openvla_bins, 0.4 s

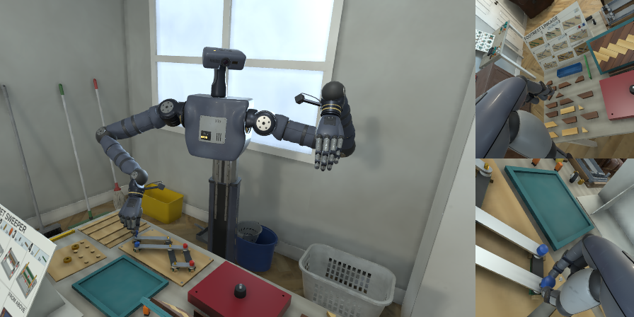R -421 298 1148, -6 95 30, -5 30 -95, 5, tips 16 32 124, 16 59 125, 7 45 63, -10 42 56, -22 42 51. L 249 4 853, -6 95 30, 27 -28 92, 96, tips 15 12 123, 21 -106 124, 4 -106 125, -13 -107 122, -28 -104 102. Base. Camera 718, 6 -95 -30

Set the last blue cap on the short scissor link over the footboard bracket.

128 129 129 128 128 128 0 128 128 128 128 128 128 128 128 128 128 128 128 128 128 128 128 128 128 128 128 128 255 128 128 128 128 128 128 128 128 128 128 128 128 128 128 128 128 128 128
